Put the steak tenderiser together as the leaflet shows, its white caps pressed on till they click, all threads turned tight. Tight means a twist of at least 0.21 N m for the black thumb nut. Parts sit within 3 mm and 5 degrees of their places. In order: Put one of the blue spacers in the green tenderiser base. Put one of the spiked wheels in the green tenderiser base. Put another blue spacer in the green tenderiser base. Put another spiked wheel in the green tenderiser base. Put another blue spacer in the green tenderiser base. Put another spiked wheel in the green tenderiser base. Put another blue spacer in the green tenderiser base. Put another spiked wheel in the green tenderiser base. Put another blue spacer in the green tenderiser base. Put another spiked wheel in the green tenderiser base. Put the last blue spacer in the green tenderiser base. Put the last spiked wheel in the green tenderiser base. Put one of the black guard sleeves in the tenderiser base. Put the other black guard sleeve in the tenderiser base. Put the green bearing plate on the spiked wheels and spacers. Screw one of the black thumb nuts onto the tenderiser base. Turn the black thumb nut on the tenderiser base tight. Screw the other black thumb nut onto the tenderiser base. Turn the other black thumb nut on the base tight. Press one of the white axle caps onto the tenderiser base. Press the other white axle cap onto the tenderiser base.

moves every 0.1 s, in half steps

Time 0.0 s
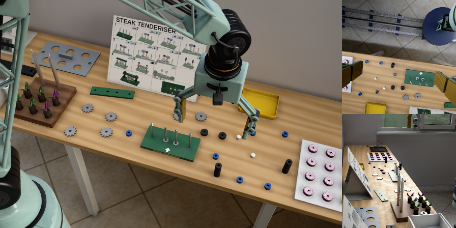C551 R535721416500600500405500532176e441570391

hold
B500495500
B500483500
B500467500
B500455500
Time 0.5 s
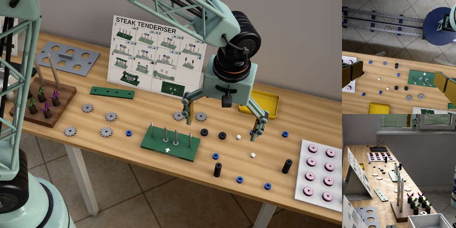C551 R543721413501600500405501532176e446570389

B500451500
B500456500
B500468500
B500485500
hold
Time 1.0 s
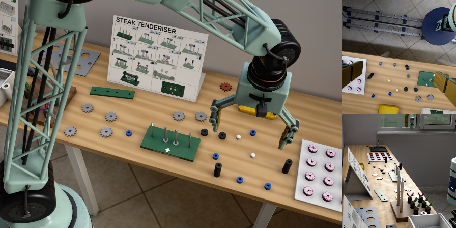C551 R560721407499600500405499532176e465570382

hold
hold
hold
hold
hold
R500506500e500506500
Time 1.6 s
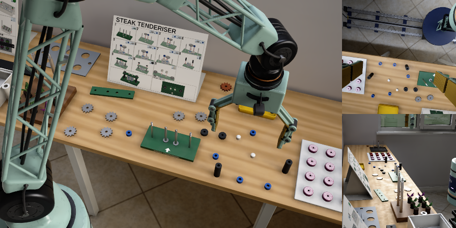C551 R559721408500600500405500532176e464570383

R500520500e500520500
R500534500e500534500
R500546500e503544500
R500556500e506546502
R500552500e504546501
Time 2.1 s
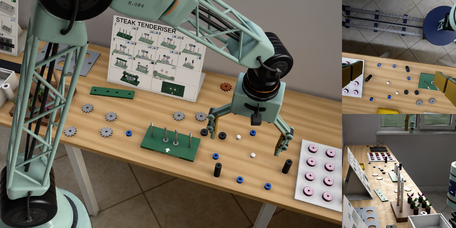C551 R559732408500600500405500532176e465579383

R500548500e502544501
R500542500e500542500
R500542500e498542499
R500542500e498542499
R500540500e498542499
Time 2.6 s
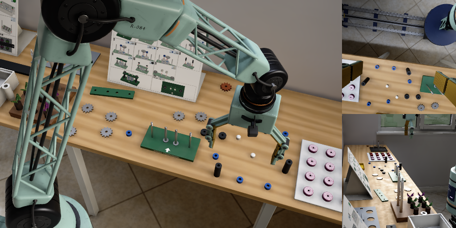C551 R559743408500600500405500532176e466590383

R500542500e498542499
R500540500e498542499
R500540500e498542499
R500536500e496542499
R500524500e494534498
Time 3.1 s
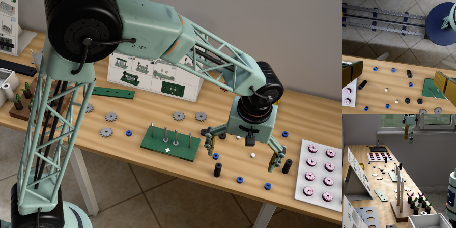C551 R559753408500600500405500532176e465601383

hold
hold
hold
hold
hold
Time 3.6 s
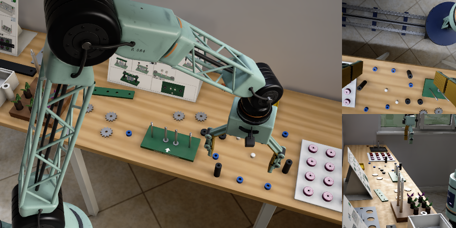C551 R559754408500600500405500532176e465603383

R475496518500512500460
R451494537500524500460
R426504553500532500460
R420522558500536500460
R413532563502538501460
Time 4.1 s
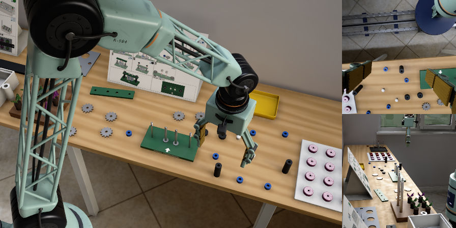C551 R544756419501600499416501555135e456600385

R413532563502538501460
R414534561503540503460
R415534564503540503460
R413532563503540503460
R412532564505538504460
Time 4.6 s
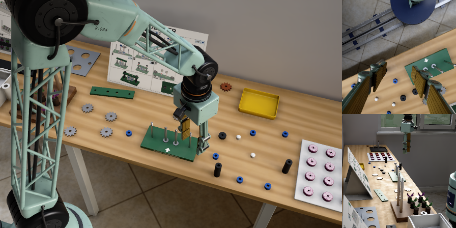C551 R524764434502600498438502579070e448599391

R413532563505538504500
R416532562505540504500
R415534564505540504500
R415534564505540504500
R412534564505538504500
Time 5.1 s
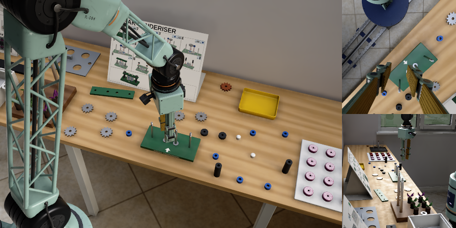C551 R500773452502600498474502596044e443599399

R413532563505538504500
R413532563505540504500
R413534563506540505500
R415534564506540505500
R416536562505538507500
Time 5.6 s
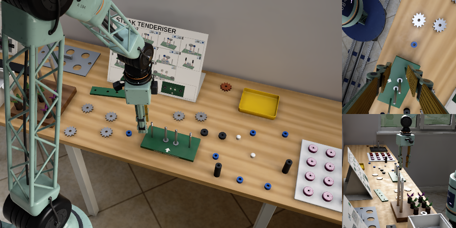C551 R478781469503600498509501600044e439601411

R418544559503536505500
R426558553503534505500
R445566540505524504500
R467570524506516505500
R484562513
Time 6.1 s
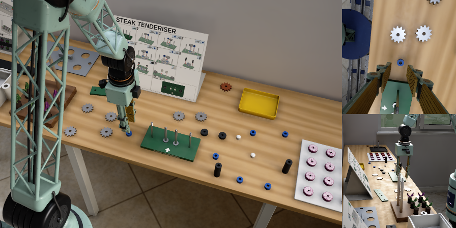C551 R464797479501600499532501595044e438607429

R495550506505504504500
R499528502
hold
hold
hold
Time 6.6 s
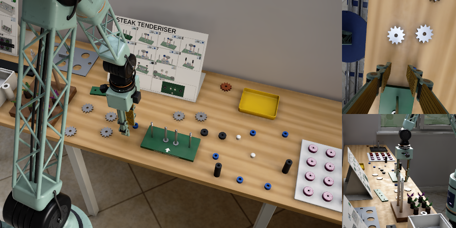C551 R463802480500600500533500595044e441610435

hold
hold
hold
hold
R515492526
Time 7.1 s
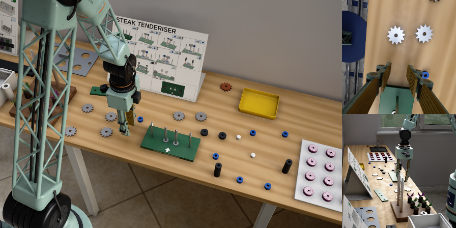C551 R463802480500600500533500595044e442610435

R530486554
R541494572
R540506570
R535512561500498500500
R525508548
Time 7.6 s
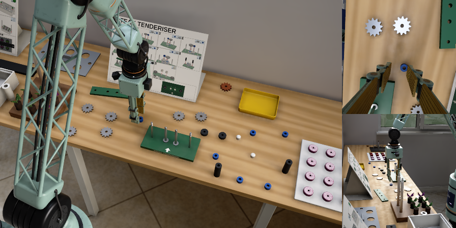C551 R472801495499600499532501595044e446615442

R514506527
R505502510
hold
hold
R500522500
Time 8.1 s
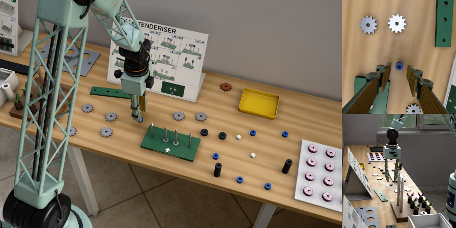C551 R474802498500600500532500595044e447616444

R500544500
R500550500
R500536500
R498520499
hold
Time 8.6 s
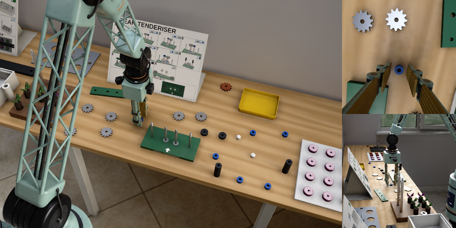C551 R474811498500600499532501595044e451621451

hold
hold
R500500500
R500498500
hold
R500498500
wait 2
R500500500500500500467
hold
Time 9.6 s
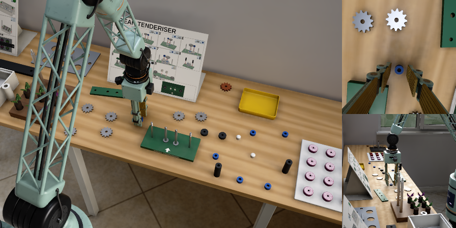C551 R474811498500600500532500595044e450621450

hold
hold
hold
hold
hold
hold
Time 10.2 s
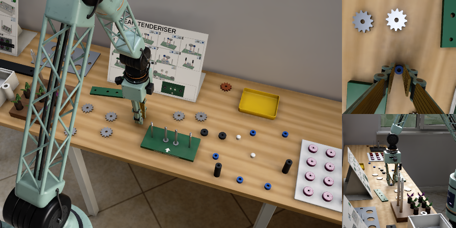C551 R474811498500600500532500595022e450621450

R500476500
R501448498
R508420496
R521414494
R541416485
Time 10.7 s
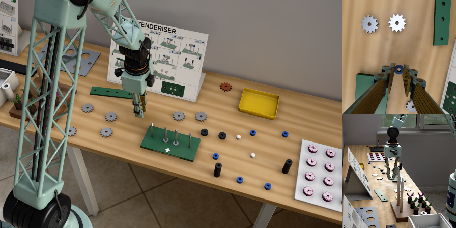C551 R476797498500600501532499595021e446613439

R563430478
R581450469
R591466464
R589474450
R581476438
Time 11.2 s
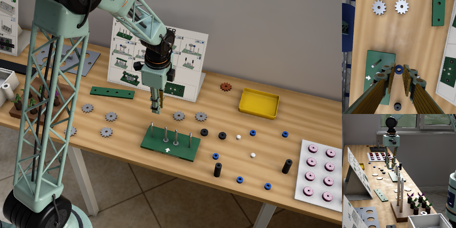C551 R495784489498600501532500595021e452609426

R568474426
R556478422
R545482422
R537490432
R525502448
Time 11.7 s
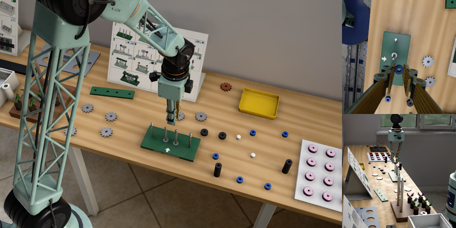C551 R509778470499600502532498595021e454605413

R518514463
R510514482
hold
hold
hold
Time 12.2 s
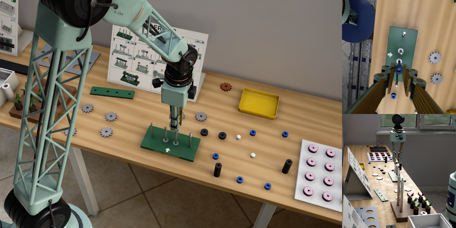C551 R511780465500600500532500595021e456606412

R500512500
R502522501
R502526501
R500526500
R498534499
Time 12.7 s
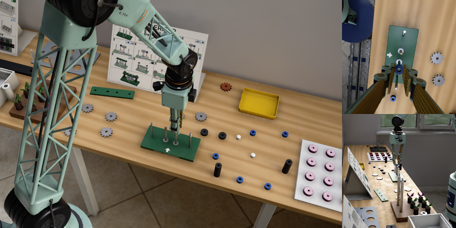C551 R511785466500600500532500595021e459608415

R500544500
R500554500
R500560500
R500562500
R500556500501500498500
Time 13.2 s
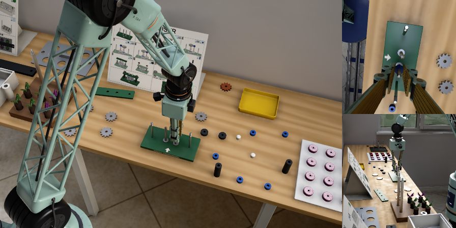C551 R511799466500600500532500595021e467613423

R500544500
R500530500
R498514499
hold
R500500500
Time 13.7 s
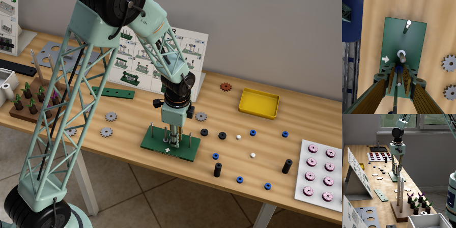C551 R511806465500600500532500595021e471617427

hold
R500500500500500500514
hold
hold
hold
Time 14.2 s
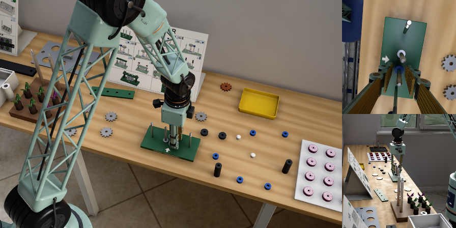C551 R511806466500600500532500595036e471617427

hold
hold
R500468500500500500535
R500434500
R500406500
R502402501
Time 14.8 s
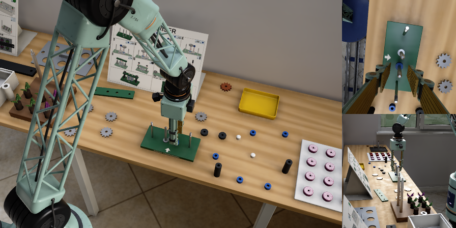C551 R511795466501600501532499595054e464611420

R499398504
R494400513499498502500
R482432543499494502500
R472470570499490502500
R475510592499488502500
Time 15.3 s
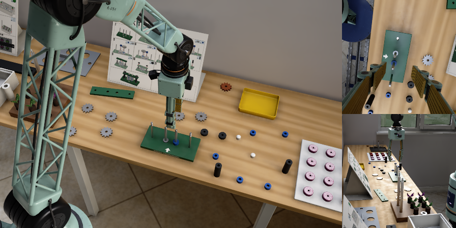C551 R508775473501600501528499596071e452605413

R485532595499488502500
R507544595500488503500
R525546592502488501500
R538554579504488501500
R538564566504490501500
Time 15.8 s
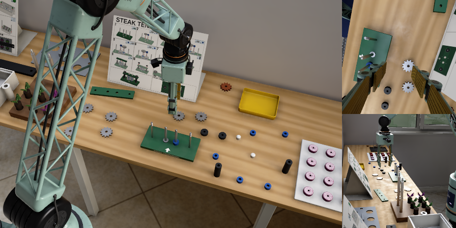C551 R510783495500600498519502598071e460615433

R531570544506492500500
R518570528
R508562512504498498500
R505548504
R501526498
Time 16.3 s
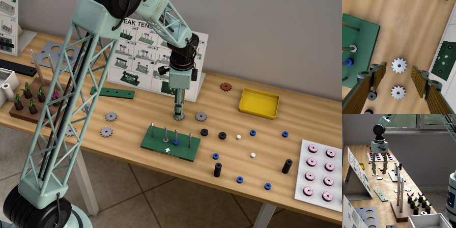C551 R515801503499600499514501599071e470625445

R500508500
hold
hold
R498520499
R500538500
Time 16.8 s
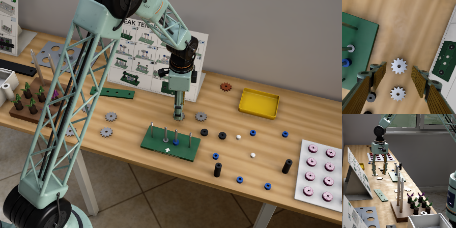C551 R515803503500600500514500599071e470626446

R500546500
R500534500
R500518500501500498500
hold
hold
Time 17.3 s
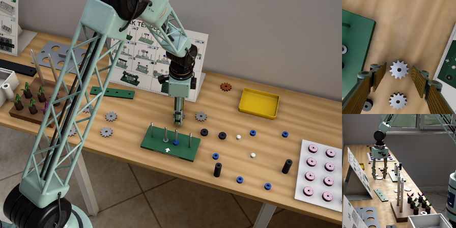C551 R515811503500600500514500599071e473630449

hold
R500500500500500500467
hold
hold
hold
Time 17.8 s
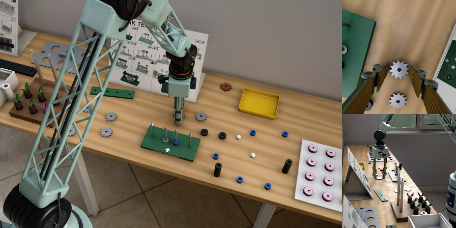C551 R515810503500600500514500599052e473629449

hold
hold
hold
hold
R500476500
R500448500
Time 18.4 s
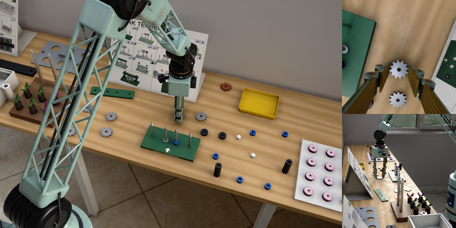C551 R515808503500600500514500599050e472629449

R498416499
R500404497
R493400481499498502500
R485410461
R475430437499496502500
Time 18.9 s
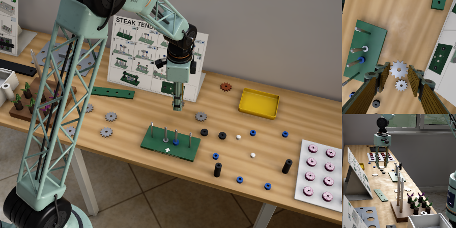C551 R513784498501600501513499599050e462616434

R468450418499496502500
R464470407497494500500
R462480405496494502500
R466490413
R471496426495496503500
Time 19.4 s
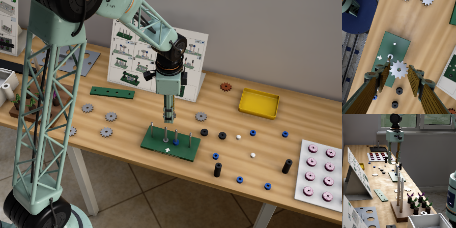C551 R504778475501600502509498600050e451605416

R478508445
R486516464496498502500
R491514482
hold
hold
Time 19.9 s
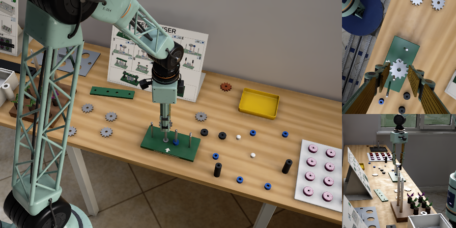C551 R501780469500600501507499600050e450604413

hold
R500510500
R500520500500498500500
R502526501
R500526500
